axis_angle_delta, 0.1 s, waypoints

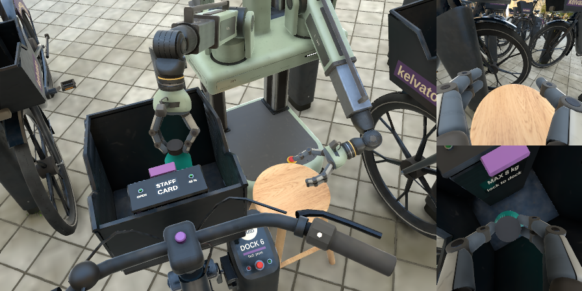R 526 -536 967, 34 -23 -91, -54 -84 1, 35, tips 0 -30 145, 12 21 147, -12 24 147. L 510 -119 621, -14 -95 -26, -99 15 0, 92, tips 0 55 145, 12 -54 147, -12 -54 147. Camera 1163 -641 1639, -64 22 -73, 40 91 -8

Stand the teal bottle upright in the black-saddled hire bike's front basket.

right position: 0.0 0.1 -0.1; rotation: 0.62 -0.75 0.20 0.8; gripper: 4.2; thumb: 0.0 -0.3 0.0; index: 0.0 0.4 0.0; middle: 0.0 0.4 0.0
left position: 0.0 0.0 0.0; rotation: -0.14 -0.01 -0.99 0.9; gripper: 9.3; thumb: 0.0 0.0 0.0; index: 0.0 0.0 0.0; middle: 0.0 -0.1 0.0
